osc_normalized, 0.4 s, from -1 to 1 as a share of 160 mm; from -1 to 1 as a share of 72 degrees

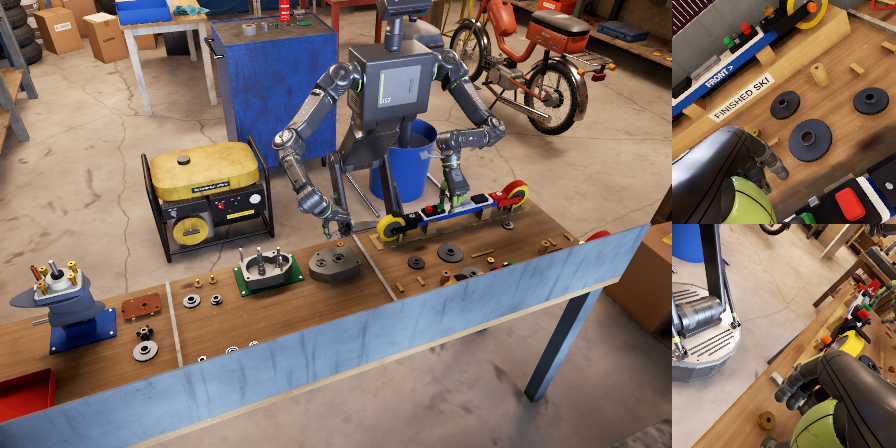R 450 -376 70, 0 1 -100, -27 96 1, 35, tips 15 21 125, 21 72 125, 4 72 125, -13 73 122, -27 74 109. L 500 11 118, -7 -7 -100, -100 -4 7, 24, tips 14 -19 124, 15 -73 126, 6 -43 74, -10 -40 66, -21 -39 59. Base. Camera 1565 -801 1089, -72 28 -64, 35 94 1

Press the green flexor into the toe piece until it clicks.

[-0.002, 0.000, 0.001, 0.000, 0.000, 0.000, 0.26, 0.000, 0.000, 0.000, 0.000, 0.000, 0.000, 0.000, 0.000, 0.000, 0.000, 0.000, 0.000, 0.000, 0.000, 0.000, -0.001, 0.000, -0.026, 0.000, 0.000, 0.000, 0.57, 0.013, -0.012, 0.004, 0.000, 0.000, 0.000, 0.000, 0.000, 0.000, 0.000, 0.000, 0.000, 0.000, 0.000, 0.000, 0.000, 0.000, 0.000]
